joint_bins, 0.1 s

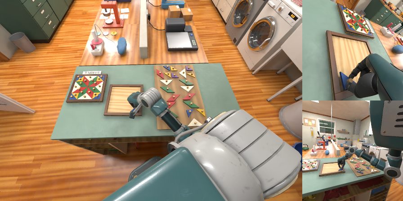R joints -8 13 -7 119 16 -72 -6, 429 -128 49, -1 0 -100, 94 33 -1, 0, tips 15 36 125, 16 59 126, 6 44 68, -10 41 61, -22 40 55. Torso joints 851. Base. Head -32 60. Camera 108 -38 695, 42 -26 -87, -52 -85 0

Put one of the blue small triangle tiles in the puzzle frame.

128 127 127 127 125 129 129 0 128 128 128 128 128 128 128 128 128 128 128 128 128 128 128 128 128 128 128 128 128
